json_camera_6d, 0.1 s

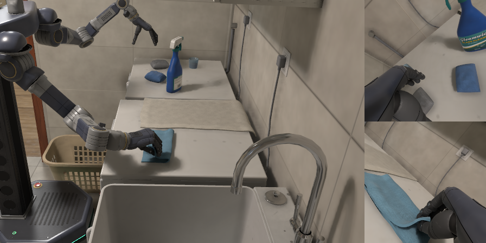R -98 104 1306, 45 63 64, 75 -65 11, 0, tips 15 38 126, 23 53 126, 4 51 126, -12 47 122, -28 49 110. L -204 -426 1969, -5 88 47, -100 -3 -6, 96, tips 15 12 123, 21 -106 124, 4 -106 125, -13 -107 122, -28 -104 102. Camera 744, 5 -88 -47
{"right": {"position": [-0.098, 0.104, 1.306], "rotation": [-0.488, -0.431, 0.759, 0.751, -0.651, 0.113], "gripper": 0.000, "thumb": [0.015, 0.038, 0.126], "index": [0.023, 0.053, 0.126], "middle": [0.004, 0.051, 0.126], "ring": [-0.012, 0.047, 0.122], "little": [-0.028, 0.049, 0.110]}, "left": {"position": [-0.204, -0.426, 1.969], "rotation": [0.037, 0.474, -0.880, -0.998, -0.030, -0.058], "gripper": 0.096, "thumb": [0.015, 0.012, 0.123], "index": [0.021, -0.106, 0.124], "middle": [0.004, -0.106, 0.125], "ring": [-0.013, -0.107, 0.122], "little": [-0.028, -0.104, 0.102]}}

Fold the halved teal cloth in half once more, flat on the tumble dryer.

{"right": {"position": [-0.099, 0.106, 1.307], "rotation": [-0.487, -0.436, 0.757, 0.750, -0.653, 0.107], "gripper": 0.000, "thumb": [0.017, 0.059, 0.118], "index": [0.021, 0.040, 0.122], "middle": [0.005, 0.045, 0.123], "ring": [-0.012, 0.048, 0.122], "little": [-0.028, 0.049, 0.110]}, "left": {"position": [-0.205, -0.426, 1.969], "rotation": [0.037, 0.475, -0.879, -0.998, -0.029, -0.057], "gripper": 0.096, "thumb": [0.015, 0.012, 0.123], "index": [0.021, -0.106, 0.124], "middle": [0.004, -0.106, 0.125], "ring": [-0.013, -0.107, 0.122], "little": [-0.028, -0.104, 0.102]}}
